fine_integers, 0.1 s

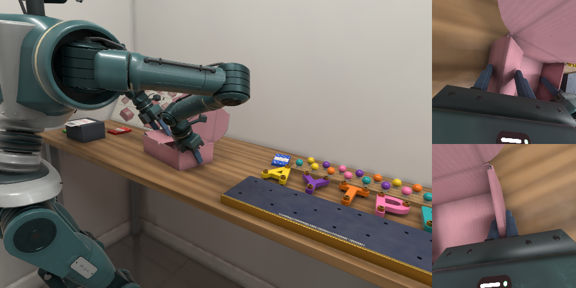R 458 -132 27, 53 -2 -85, -4 -100 1, 10. L 469 85 67, 43 -38 -82, -3 -91 40, 48. Base. Camera -203 -842 408, 69 65 -31, 70 -71 7
45841,-13207,2740,30026,-552,8681,959,46878,8530,6675,26579,826,6140,4808,0,0,0

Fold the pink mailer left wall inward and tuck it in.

46009,-13189,1542,29983,-514,8854,817,47047,8418,5401,27493,555,6759,4562,1,-4,-2
